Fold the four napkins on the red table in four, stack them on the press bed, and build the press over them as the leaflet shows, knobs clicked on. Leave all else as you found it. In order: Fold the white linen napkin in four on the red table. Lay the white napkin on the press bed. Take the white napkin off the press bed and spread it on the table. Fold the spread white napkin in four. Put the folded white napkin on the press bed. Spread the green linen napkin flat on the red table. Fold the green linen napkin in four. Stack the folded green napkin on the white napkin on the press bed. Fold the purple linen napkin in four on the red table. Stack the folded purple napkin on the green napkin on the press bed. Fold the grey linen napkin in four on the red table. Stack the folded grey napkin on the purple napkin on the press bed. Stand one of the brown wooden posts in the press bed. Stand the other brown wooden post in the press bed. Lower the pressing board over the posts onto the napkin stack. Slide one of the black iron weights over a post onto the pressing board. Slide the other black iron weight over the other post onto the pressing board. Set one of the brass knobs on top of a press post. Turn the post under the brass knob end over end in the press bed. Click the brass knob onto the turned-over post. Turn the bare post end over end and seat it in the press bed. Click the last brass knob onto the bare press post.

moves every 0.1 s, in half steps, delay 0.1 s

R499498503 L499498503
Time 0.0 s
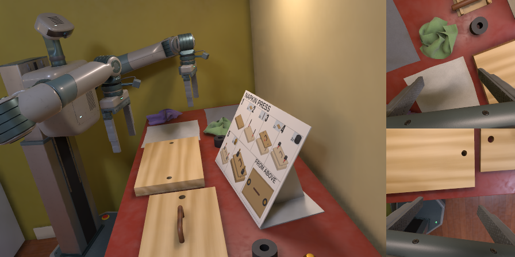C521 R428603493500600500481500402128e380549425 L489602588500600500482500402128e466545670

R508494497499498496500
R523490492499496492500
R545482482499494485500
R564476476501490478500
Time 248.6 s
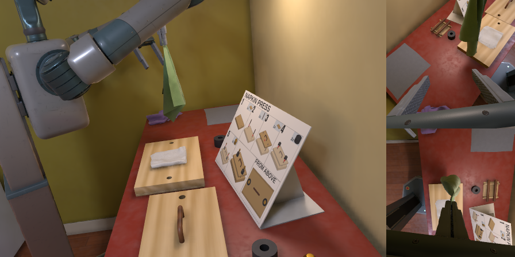C521 R468532565500600500599500486002e501486489 L448562621542579456431496427103e338528664

L495550468471524472503
L497552467469524472500e472558497
L495554468469524472503e480554496
L496550470472522474500e488556496
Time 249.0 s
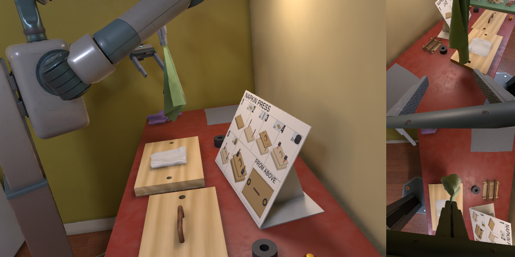C521 R468532565500600500599500486002e501486489 L447571616545563437421496439109e332537664

L497548472476520474500e494554496
L496538476480518479500
L497530480486514484500
L497516486490508491500
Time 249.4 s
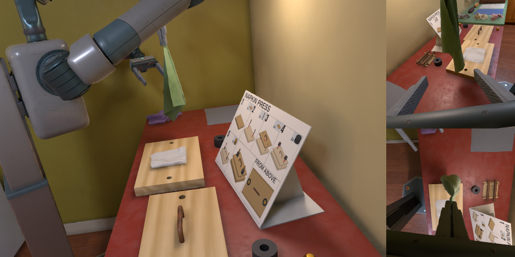C521 R469532565500600500599500486002e501486489 L447578612545549425415499448109e331545663

hold
L498500494
hold
hold
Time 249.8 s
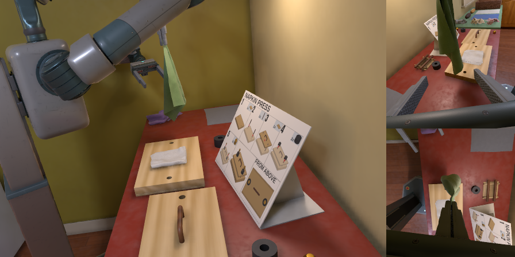C521 R468532565500600500599500486002e501486489 L447579612545546424414500449109e331546663

hold
hold
L501498496
hold
hold
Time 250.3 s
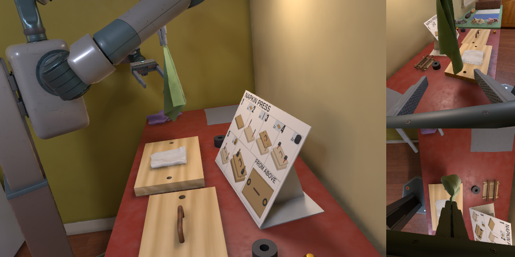C521 R469532565500600500599500486002e501486489 L447579612545546424414500449109e331546663

hold
hold
hold
R501498496500508500500
R501498496500516500500
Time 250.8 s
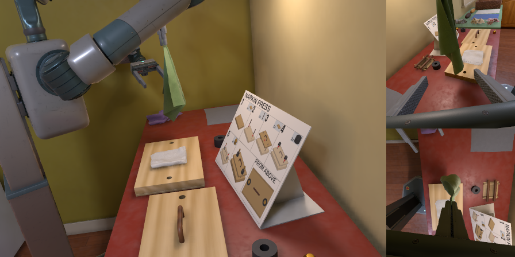C521 R469532565500600500599500486002e501486489 L447579611545546424414500449109e331546663

R501498496500528500500
R499498496500538500500
R499498496500544500500
R499498496500546500500
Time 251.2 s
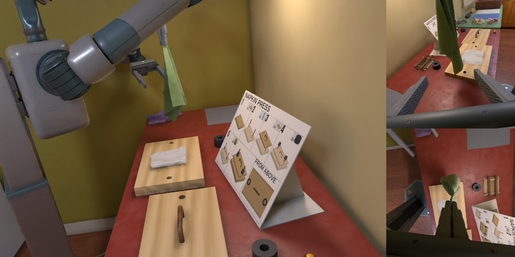C521 R469532565500600500595500470002e500484489 L447579611545546424414500449109e331546663

R499498496500544500500
R499498496500544500500e492484494
R501498496500546500500
R501498496500546500500
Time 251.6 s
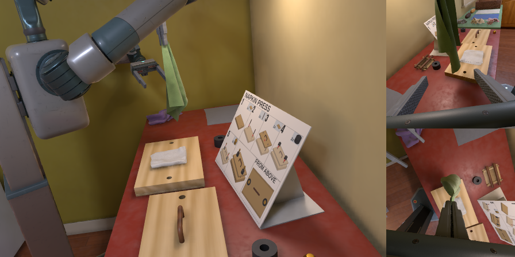C521 R469532565500600500585500447002e499482488 L447579612545546424414500449109e331547663

R499498496500546500500
R499500496500546500500
R499498496500546500500
R499498496500544500500
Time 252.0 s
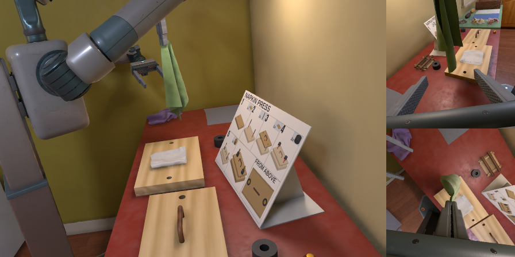C521 R469532565500600500568500427002e498479487 L447579611545546424414500449109e331547663

R499498496500544500500e492484496
R499498496500544500500
R501498496499546498500
R499498496501546497500
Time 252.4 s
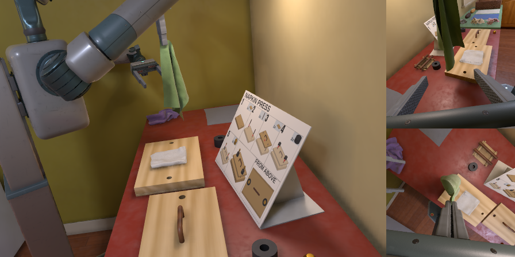C521 R469532565499600499547500412002e496476486 L447579611545546424414500449109e331546663

R499498496502546499500
R499498496500546500500
R501498496500546500500
R499498496500546500500e489482498
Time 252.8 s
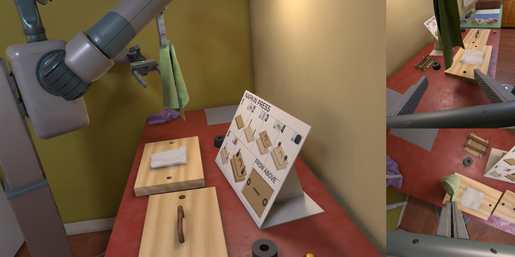C521 R469532565500600500522500402002e495474485 L447579611545546424414500449109e331547663

R499500496500544500500
R499498496500544500500
R499498496500544500500
R499498498502546499500
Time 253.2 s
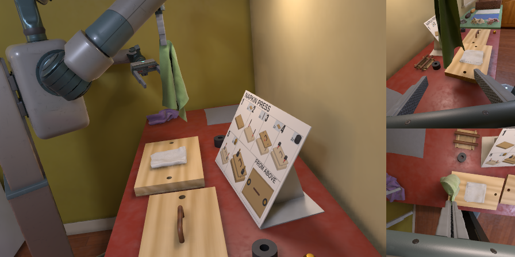C521 R469532565500600499497499400002e493471484 L447579611545546424414500449109e331546663

R499498498502546499500
R499498496500546500500
R499498496500546500500e487482498
R499498496500544500500
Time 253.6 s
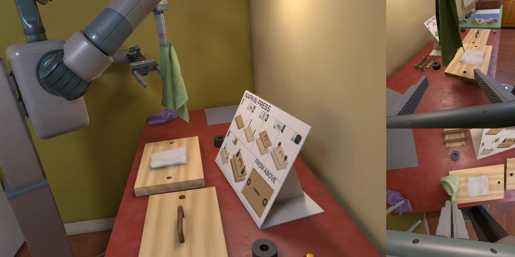C521 R469532565500600500471500404002e492469483 L447579611545546424414500449109e331546663

R501498496500542500500
R499498496500538500500
R499498496500532500500
R499498496502524499500
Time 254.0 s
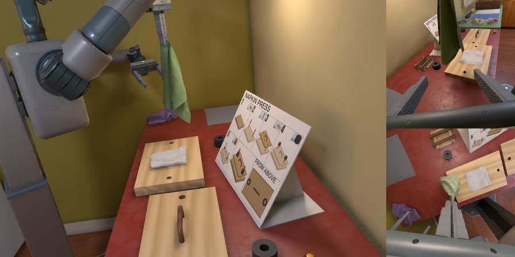C521 R469532565499600500449499414002e490466482 L447579611545546424414500449109e331546663

R499498496502516499500
hold
hold
hold
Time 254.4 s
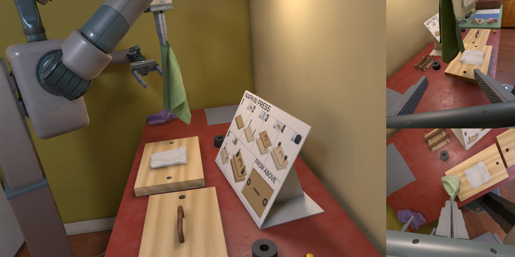C521 R469532565500600500442500419002e489465482 L447579611545546424414500449109e331546663

hold
hold
hold
hold
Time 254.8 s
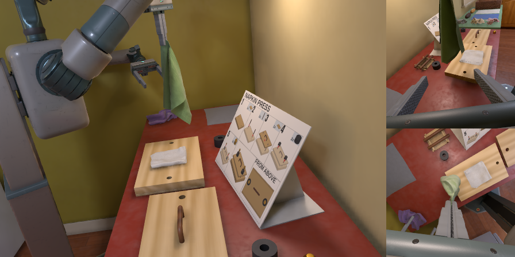C521 R469532565500600500442500419002e489465482 L447579612545546424414500449109e331546663

hold
hold
hold
hold
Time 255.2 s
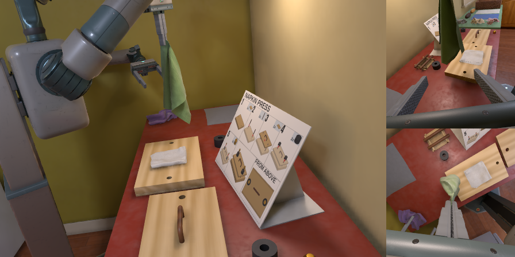C521 R469532565500600500442500419002e489465482 L447579611545546424414500449109e331546663

hold
hold
hold
hold
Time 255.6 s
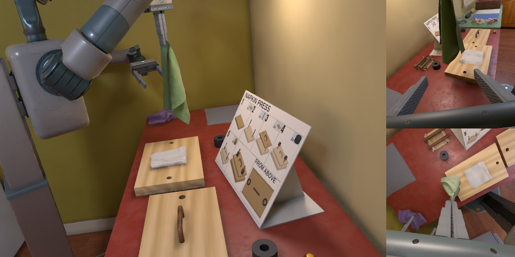C521 R469532565500600500442500419002e489465482 L447579611545546424414500449109e331546663

hold
L512496492500504500494
L526494485499508496481
L546490474498514494500
L558490465499516492486
L564490459499518490500
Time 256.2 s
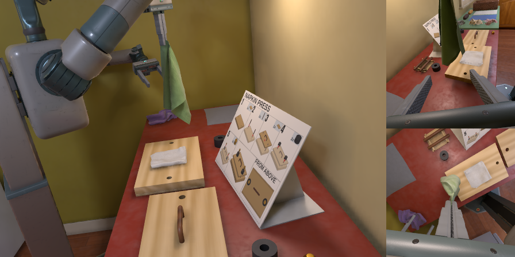C521 R468532565500600500442500419002e489465482 L452579609542545421411501454077e340549663

L565490454499520490487e594518495
R499498496 L561492451497520491500e597516492
L558492448497520491487
L554494448497518491500
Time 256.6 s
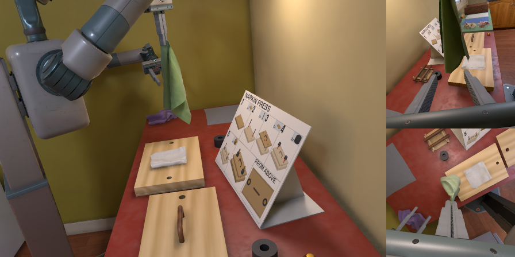C521 R469532565500600500442500419002e489465482 L462577602535542416407505464050e355551662

L551494446498518488494
L548496443499518490500
L547498439499516490495
L544500436499516492500e576516476
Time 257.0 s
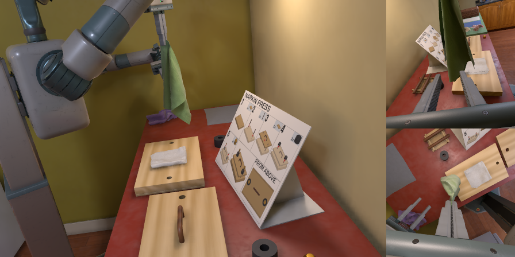C521 R469532565500600500442500419002e489465482 L471577594528538412404510474039e369555659

L541502435499514492495e572514475
L537502434499514492500e567512475
L532502438499512492500e564510476
L524502447498510494500
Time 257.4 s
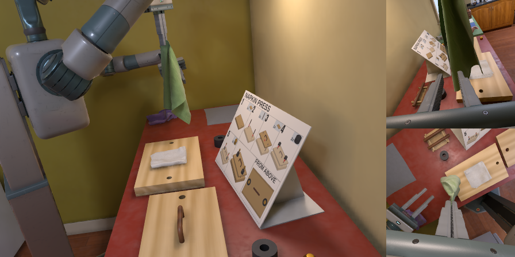C521 R469532565500600500442500419002e489465482 L478577584522537410403515483034e380557655

L518502460499506496500
L510502473499504498500
L504500486499502498497
L500498494
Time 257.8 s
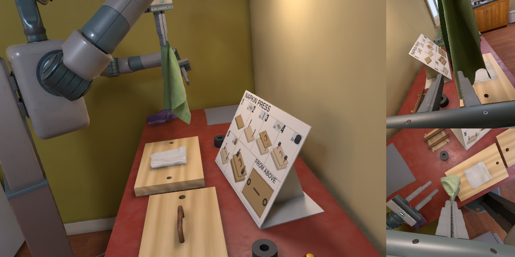C521 R469532565500600500442500419002e489465482 L481578578519536408402517486033e384558653

hold
hold
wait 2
L490502508501500504503
L481504519501500508500
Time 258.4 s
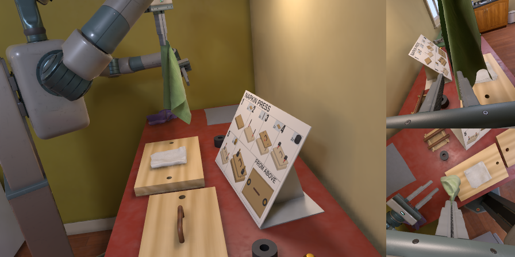C521 R469532565500600500442500419002e489465482 L481578578519535408402517487032e384558653

L468508530499500515500
L457512536498500520500
L452516531497500522500e472494512
L451516523497500522500
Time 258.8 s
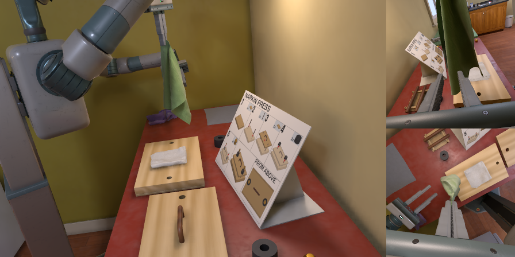C521 R469532565500600500442500419002e489465482 L475580583515536408401507486034e380558655

L450516509497500522500
L450518496497500522503
L450520483498500524500
L452520476497500522500
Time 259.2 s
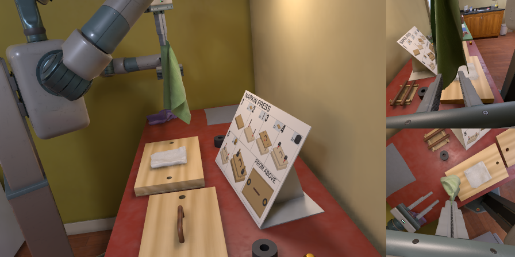C521 R469532565500600500442500419002e489465482 L467584584511536407401494486037e375558657

L454518469499500522500
L458518464498500520500e486504503
L464514464499500515500e492498503
L472512469498500513500
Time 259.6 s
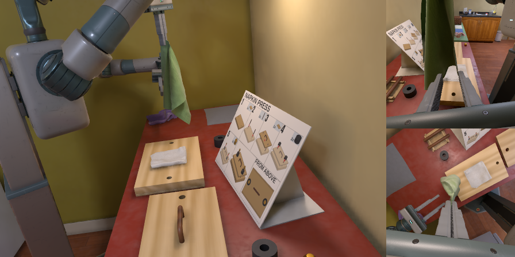C521 R469532565500600500442500419002e489465482 L460587579507536407403483486037e371558658

L484506478
hold
hold
L499498496
